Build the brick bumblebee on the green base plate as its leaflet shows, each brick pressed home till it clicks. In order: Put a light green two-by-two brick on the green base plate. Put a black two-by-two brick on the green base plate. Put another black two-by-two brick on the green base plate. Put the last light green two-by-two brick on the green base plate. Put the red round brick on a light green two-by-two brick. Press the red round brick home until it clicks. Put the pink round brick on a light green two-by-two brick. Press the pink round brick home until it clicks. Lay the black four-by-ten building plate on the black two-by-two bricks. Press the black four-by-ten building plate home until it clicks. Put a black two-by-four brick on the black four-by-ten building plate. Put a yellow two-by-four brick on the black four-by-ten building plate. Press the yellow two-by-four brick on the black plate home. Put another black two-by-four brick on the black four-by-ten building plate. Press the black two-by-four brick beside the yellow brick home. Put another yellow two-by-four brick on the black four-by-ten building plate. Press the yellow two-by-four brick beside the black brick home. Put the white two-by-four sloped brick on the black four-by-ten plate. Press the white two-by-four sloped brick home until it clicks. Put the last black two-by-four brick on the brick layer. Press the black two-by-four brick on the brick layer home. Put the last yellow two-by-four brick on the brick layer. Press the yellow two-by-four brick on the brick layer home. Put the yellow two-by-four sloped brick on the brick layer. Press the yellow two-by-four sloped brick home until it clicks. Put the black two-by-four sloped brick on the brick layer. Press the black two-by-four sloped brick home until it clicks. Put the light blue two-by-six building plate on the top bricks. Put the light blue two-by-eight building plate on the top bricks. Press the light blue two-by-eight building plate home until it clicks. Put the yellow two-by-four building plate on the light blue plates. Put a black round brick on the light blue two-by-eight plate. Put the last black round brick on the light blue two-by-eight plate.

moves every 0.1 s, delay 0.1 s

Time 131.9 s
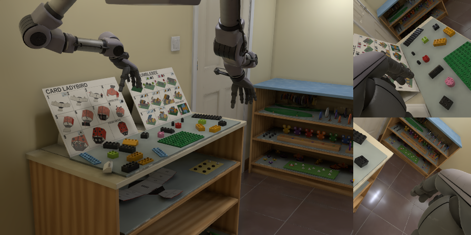C515 R572597677500600500557500582096t515488623i526605624m505606625r484606622l460602603e546525578 L452579667500600500443500418096t515512623i526395624m505394625r484394622l460398603e382518589

hold
Lm500502500
Lm500519499r501511501l500502501
Lm500544485r504542494l505524507
Lm500555462r505563467l511553495
Li500501500m500541456r503551447l512560467
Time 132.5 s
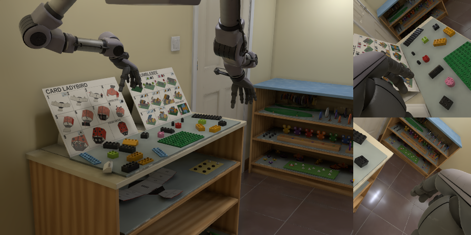C515 R572597677500600500557500582096t515488623i526605624m505606625r484606622l460602603e546525578 L452579668500600500443500418086t515512623i526395624m505427618r486423620l463413609e382518589

Lm500518469r501523457l507539453
Lr500504479l502511465
Li500499500m500501493r500501493l499499485
Lr500500495l500499494
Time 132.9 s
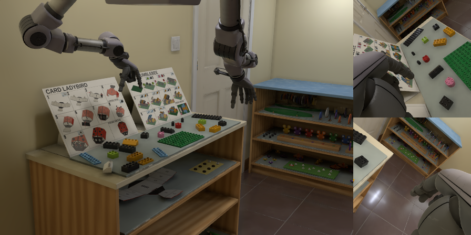C515 R572597677500600500557500582096t515488623i526605624m505606625r484606622l460602603e546525578 L452579668500600500443500418071t515512623i526396625m505456579r489461571l473463564e382518589

Lr500499496 B499496504
B496485513
B493470524
B491457535
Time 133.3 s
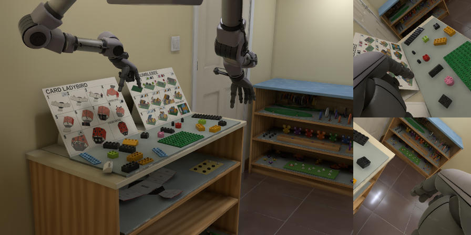C515 R571597676500600500555500584096t515488623i526605624m505606625r484606622l460602603e547525577 L451579664500600500445500416071t515512623i526395625m505457575r489460566l473463560e383518586

B489448544
B488442549
B488442548
B489446545
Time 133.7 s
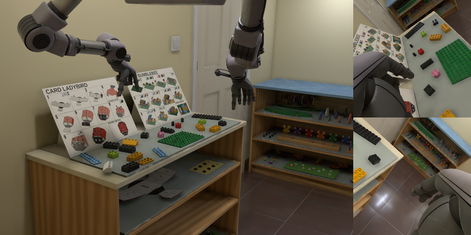C515 R570597669500600500544500590096t515488623i526605624m505606625r484606622l460602603e557525569 L453579642500600500456500410071t515512623i526395625m505457575r489460566l473463560e394518559

B491456537
B493467528
B496482516
hold
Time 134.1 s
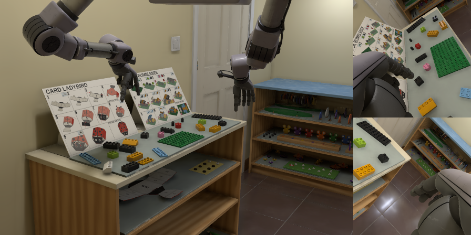C515 R570597664500600500534500594096t515488623i526605624m505606625r484606622l460602603e569525563 L457579625500600500466500406071t515512623i526395625m505457575r489460566l473463560e407518534

hold
hold
hold
hold
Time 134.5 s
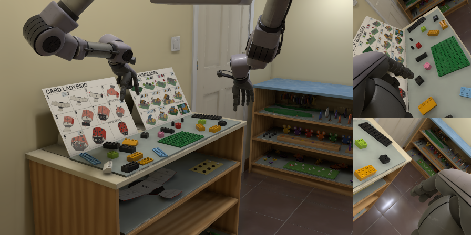C515 R569597665500600500534500594096t515488623i526605624m505606625r484606622l460602603e569525563 L456579626500600500466500406071t515512623i526395625m505457575r489460566l473463560e408518532

hold
R507502495500501499500 L497505499500501500500t500497501i500503501
R515505488500503499500 L493512497500502500500t500493501i499507501
R528509475499506498500 L487523493500504500500t500490501i499510501
R538510466498508496500 L482533491500505500500t500489500i499510500
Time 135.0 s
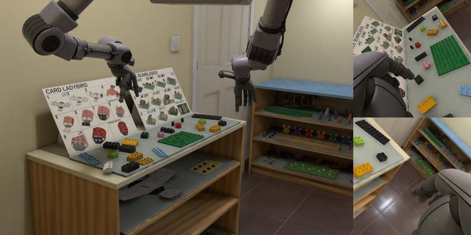C515 R572598663501600500536500593096t515488623i526605624m505606625r484606622l460602603e569528560 L455581625500600500464500407067t515509624i526398626m505457575r489460566l473463560e408517532

R543509457498508495500 L478543490500506500500t500490499i499510498
R543507453499508495500 L478548490500506500500t500490493i499510493
R539503451499507494500 L479547490500506500500t500490489i499510489
R537499448498507494500 L480544491500505500500t500490485i499509486
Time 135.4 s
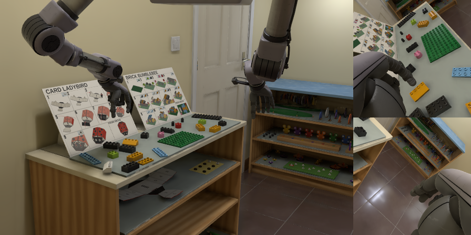C515 R589601646506600498546499589096t515488623i526605624m505606625r484606622l460602603e571537544 L446598621500600500457500410045t515495623i524413623m505457575r489460566l473463560e409518530

R532495447498506494500 L484532493500504500500t500490490i499509491
R529491445498505493500 L490521496t500494500i499505499m500500499r500500499l500500499
R524487446498504493500 L495510498500501501500t500500499i500500499r500501500l500499500
R521483446498503493500 Lt500499499i500501499r500500501
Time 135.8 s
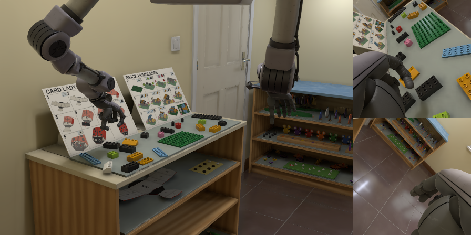C515 R603599623515599495554496584096t515488623i526605624m505606625r484606622l460602603e573544523 L440612618501600500451500413027t515483610i523425611m505457575r489460566l473463560e412522530

R516479447498502493500 Lt501496499i500504499m500500499r500500499l500500499
R511476447499502494500 Lt501485496i499514494m500500497r500500497l500500497
R507474449499501494500 Lt500500499i500500499m500500501r500499500l500501500
R504473454499500495500 Lt499503499r500500501
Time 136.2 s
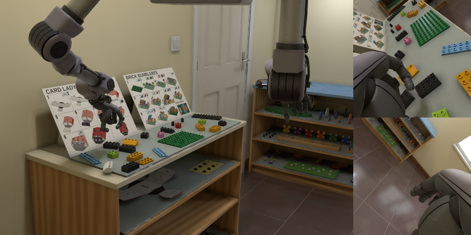C515 R611590600524597493556492582096t515488623i526605624m505606625r484606622l460602603e574545501 L439613618500600500451500413020t516478609i523430609m505456573r489460565l473462558e413522530

R501478466499500496500 Lm500500502l500500502
R499486479499500497500
R499493491 Lt500501500
hold
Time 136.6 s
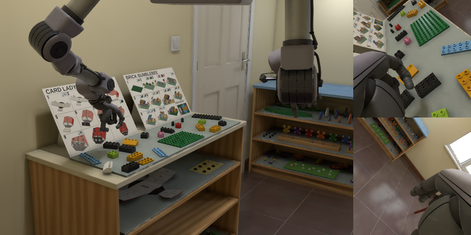C515 R612581585530595492556489582096t515488623i526605624m505606625r484606622l460602603e575542486 L439613618500600500451500413025t515481608i523426609m505457574r489460566l473462560e413522530

hold
R500500500
L500501500
R500505500e501505500 L500505500e500505500
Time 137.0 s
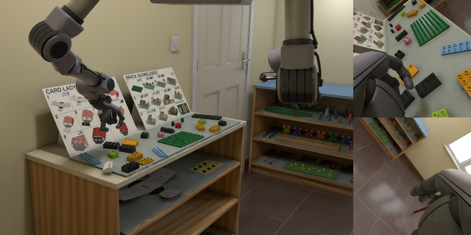C515 R612580584531595492556489582096t515488623i526605624m505606625r484606622l460602603e575542486 L439613618500600500451500413025t515481608i523426609m505457574r489460566l473462560e413522530

R500513500e501513501 L500512500e499512500
R500521500e501520501 L500520500e500520500
R500525500e500522500 L500525500e502524501
R500528500e499522500 L500528500e503526501
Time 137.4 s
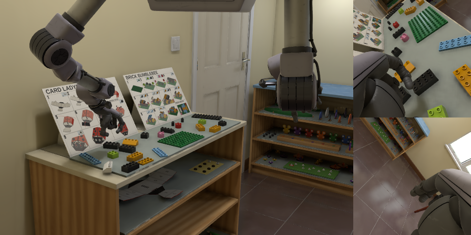C515 R612587584530595492556489582096t515488623i526605624m505606625r484606622l460602603e575547486 L439620618500600500451500413025t515481608i523426609m505457574r489460566l473462560e413527530

R500524500e500521500 L500524500e501523500
R500522500e500521500 L500522500e500521500
R500520500e501522501 L500521500e499521500
R500515500e502522501 L500516500e495517499
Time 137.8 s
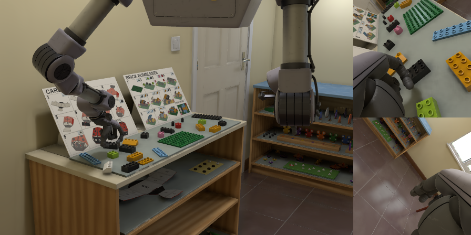C515 R612597584531595492556489582096t515488623i526605624m505606625r484606622l460602603e575556486 L439630618500600500451500413025t515481608i523426609m505457574r489460566l473462560e414537531

R500508500e502514501 Le495509499
hold
hold
hold
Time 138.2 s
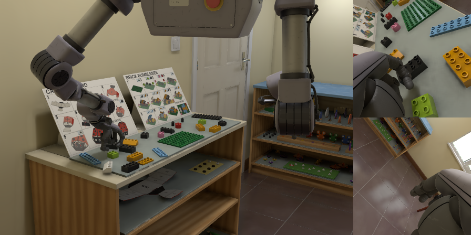C515 R612600584531595492556489582096t515488623i526605624m505606625r484606622l460602603e575562486 L439633618500600500451500413025t515481608i523426609m505457574r489460566l473462560e413542530

R500500500
L500502500
L501509500
L501516500t500498500i500501500
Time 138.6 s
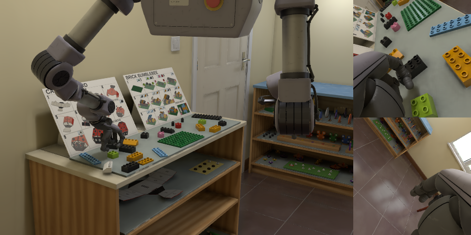C515 R612600584531595492556489582096t515488623i526605624m505606625r484606622l460602603e575562486 L439633618500600500451500413025t515481608i523426609m505457574r489460566l473462560e413542530

L501517499t500494500i499505500
L500512499
L499507500i499505500
Li499505500
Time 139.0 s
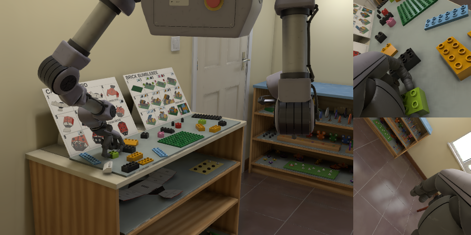C515 R612600584531595492556489582096t515488623i526605624m505606625r484606622l460602603e575562486 L439639618500600500451500413018t515476608i523430609m505457574r489460566l473462560e417546531

hold
Li500502499
Lt501491496i499509495m500500497r500500498l500500498
Lt502482493i499516491r500500497
L500498500t503480492i499518490m500500497l500500497
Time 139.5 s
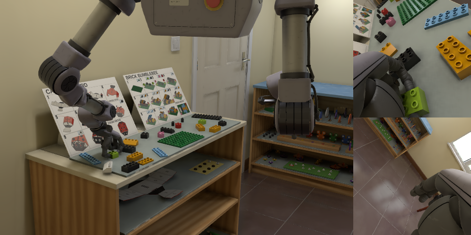C515 R612600584531595492556489582096t515488623i526605624m505606625r484606622l460602603e575562486 L439640618500600500451500413015t515475608i523433609m505457574r489460565l473462559e418546531

L501494500t503480492i498520489m500500497r500500497
L507489504t503479492m500500497r500500497l500500498
L516485509i498521489m500500497l500500498
L532484518500499499500t503479491m500500497r500500497l500500498
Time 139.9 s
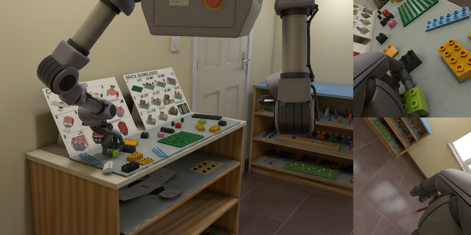C515 R612600584531595492556489582096t515488623i526605624m505606625r484606622l460602603e575562486 L440637619500600500451500413014t515474608i523433609m505456569r489460561l473462556e417545531

L545484525500498499500
L553485530501497500500m500500497r500499497l500499498
L556486531
L558489532500498500500m500500497r500499498l500499498
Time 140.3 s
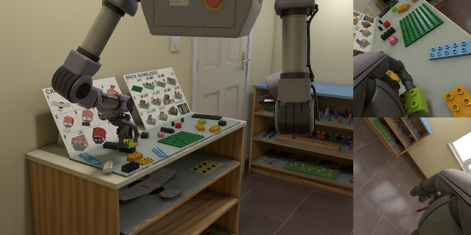C515 R612600584531595492556489582096t515488623i526605624m505606625r484606622l460602603e575562486 L457631628500600500454500411014t514474608i523434610m505456566r489460558l473462554e429554533

L557494532500497500500
L556500531500497500500
L556505530500497500500m500499499r500498499l500499499
L555509530500498500500
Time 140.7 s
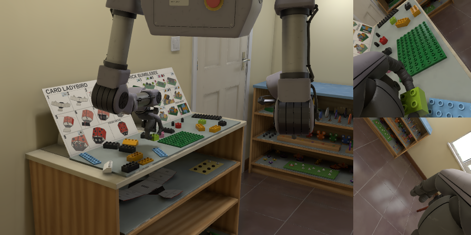C515 R612600584531595492556489582096t515488623i526605624m505606625r484606622l460602603e575562486 L482628641500600500457500410014t514474608i523434610m505456563r488459556l473461552e455564542

L553512529500498500500
L540513522500498500500
L526513514
L512511507
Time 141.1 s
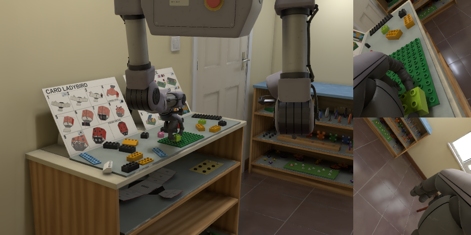C515 R612600584531595492556489582096t515488623i526605624m505606625r484606622l460602603e575562486 L503633653500600500460500408015t514474608i523434610m505455563r488457556l472460551e477564555

L504507502
hold
hold
L499500500
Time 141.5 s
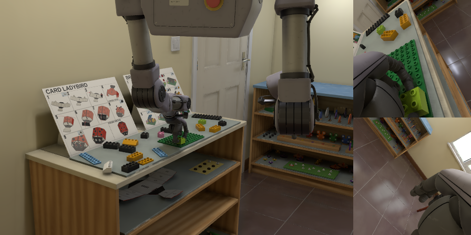C515 R612600584531595492556489582096t515488623i526605624m505606625r484606622l460602603e575562486 L506636654500600500460500408015t514474608i523434610m505455563r488457556l472460551e480564558

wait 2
L500500500
hold
L500502500
L500503500500500499500
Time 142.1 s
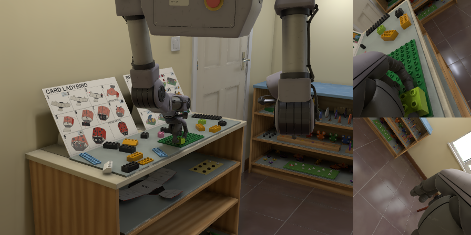C515 R612600584531595492556489582096t515488623i526605624m505606625r484606622l460602603e575562486 L506636655500600500460500408015t514474608i523434610m505455563r488457556l472460551e480564558

L500503500
L499503500
L500503500
L500505499
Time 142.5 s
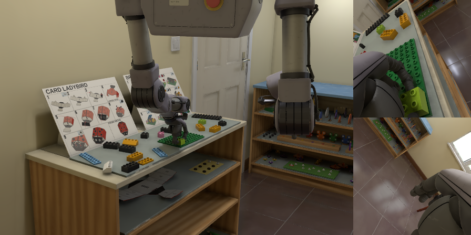C515 R612600584531595492556489582096t515488623i526605624m505606625r484606622l460602603e575562486 L506637655501600500460500408015t514474608i523434610m505455563r488457556l472460551e479564558

L500507498
L499510497
L499512495
L498512495
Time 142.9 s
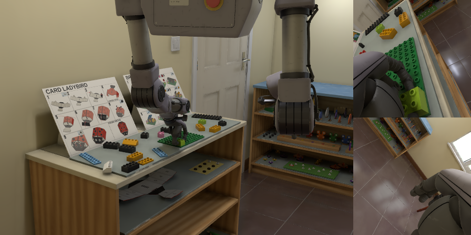C515 R612600584531595492556489582096t515488623i526605624m505606625r484606622l460602603e575562486 L506638655501600501460501408015t514475608i523434609m505455563r488457556l472460551e479564558

hold
hold
L499506497500500500500t503483494i498517492
L500503498t501493499i499507498
L500501499t500501500i500501500
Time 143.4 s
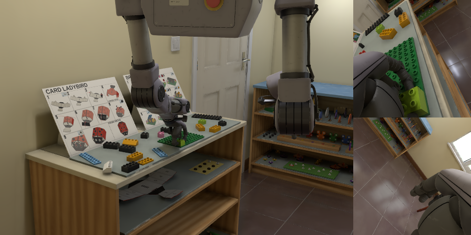C515 R612600584531595492556489582096t515488623i526605624m505606625r484606622l460602603e575562486 L506639655502600501460502408015t514475607i523434609m505455563r488457556l472460551e479564558

L500500500i500499500
L500499500t500502500
L500497500i500499500
L498491501t500503500i500497500
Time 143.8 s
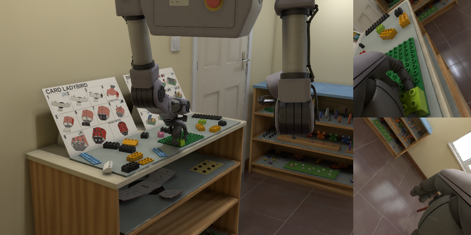C515 R612600584531595492556489582096t515488623i526605624m505606625r484606622l460602603e575562486 L506638655502600501460502408017t514476607i523433609m505455563r488457556l472460551e479564558

L495485504500499500500t500506501i500494500m500501503r500501502l500501502
L484484511500496500500t501505500m500501506r500501505l500501504
L473487519500492500500t501502500r500501505l500501505
L462493527500490501500t501499500m500500506r500501505l500501505
